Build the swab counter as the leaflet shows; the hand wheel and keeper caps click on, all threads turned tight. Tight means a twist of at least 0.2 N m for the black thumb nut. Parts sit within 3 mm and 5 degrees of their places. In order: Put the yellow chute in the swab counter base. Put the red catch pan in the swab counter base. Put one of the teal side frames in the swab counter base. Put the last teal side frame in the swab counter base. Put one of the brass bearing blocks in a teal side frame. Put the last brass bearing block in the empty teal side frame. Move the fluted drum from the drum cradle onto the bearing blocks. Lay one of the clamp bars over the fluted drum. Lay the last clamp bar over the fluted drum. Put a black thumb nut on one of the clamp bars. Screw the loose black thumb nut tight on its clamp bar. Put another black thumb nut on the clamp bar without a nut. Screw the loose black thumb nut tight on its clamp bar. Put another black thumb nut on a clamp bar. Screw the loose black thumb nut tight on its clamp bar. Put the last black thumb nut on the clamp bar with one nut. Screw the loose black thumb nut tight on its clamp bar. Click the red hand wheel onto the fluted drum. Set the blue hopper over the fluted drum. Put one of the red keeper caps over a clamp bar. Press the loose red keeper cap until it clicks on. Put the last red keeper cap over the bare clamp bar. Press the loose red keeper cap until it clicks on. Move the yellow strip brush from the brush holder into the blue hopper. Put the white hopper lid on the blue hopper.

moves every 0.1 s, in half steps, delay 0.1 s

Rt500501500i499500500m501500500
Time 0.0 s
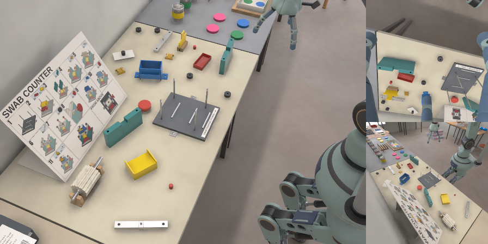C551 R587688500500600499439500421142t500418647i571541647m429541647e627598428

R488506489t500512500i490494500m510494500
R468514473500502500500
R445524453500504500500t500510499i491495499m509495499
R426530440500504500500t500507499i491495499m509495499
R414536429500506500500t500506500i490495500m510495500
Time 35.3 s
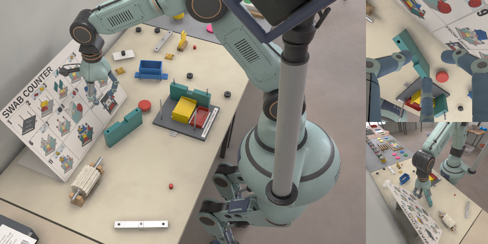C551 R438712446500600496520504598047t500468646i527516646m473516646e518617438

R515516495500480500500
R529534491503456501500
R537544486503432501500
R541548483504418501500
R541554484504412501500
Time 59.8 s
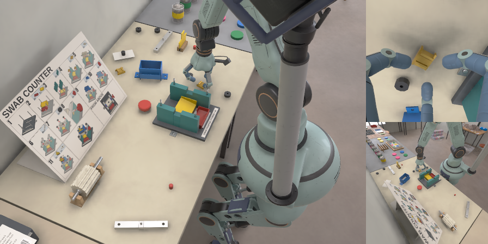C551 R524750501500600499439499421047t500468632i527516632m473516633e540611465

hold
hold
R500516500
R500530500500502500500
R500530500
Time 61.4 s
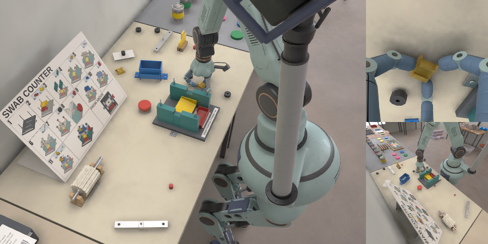C551 R524756501500600499438500421034t500475633i522513633m478513633e538615469

Rt500502498i496497497m505497497
Rt500506497i494496496m507495495
R500496500500498500500i493496496
R497476499499496503500t500506497
R496448495497494503500i494496497
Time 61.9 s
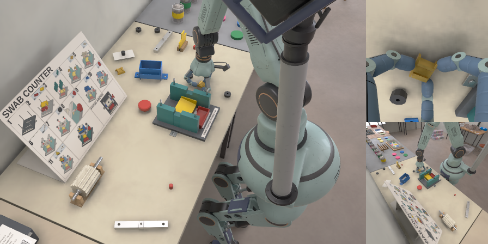C551 R523754501500600499439499420032t500474632i520512632m481512632e539613467

R487418481496490508500i494495497m505495497
R478400465494482513500
R469406445490478516500
R463420430491478518500
R464454421492480515500
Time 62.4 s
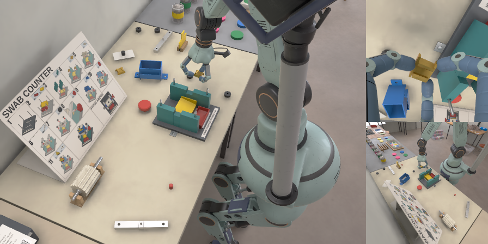C551 R517731490489599492454488412032t500474632i520512632m481512632e551601448

R468484422494484513500
R478512438495488510500
R487526460
R494520481497498503500m504494497
R498506494
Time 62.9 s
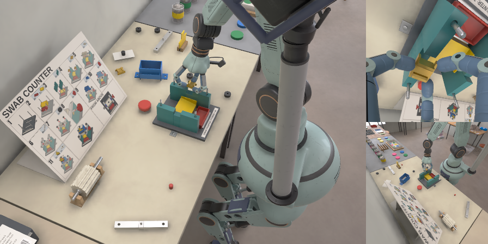C551 R511732475482598488463482409032t500474632i520512632m480512632e552600443

Ri495494496
hold
R498500501499500498500
R496504501498504494500
R496508501495506491500
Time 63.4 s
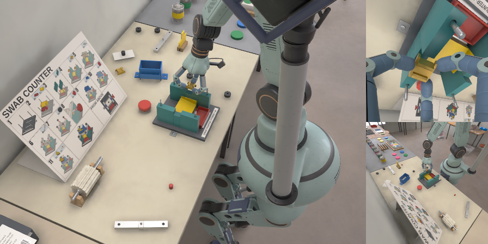C551 R511733475484598487462481409032t500474632i520511632m480511632e551600444

R498508501
R500508500499502498500
R502504499
R503500497499500498500
R501502497494498487500m504495498
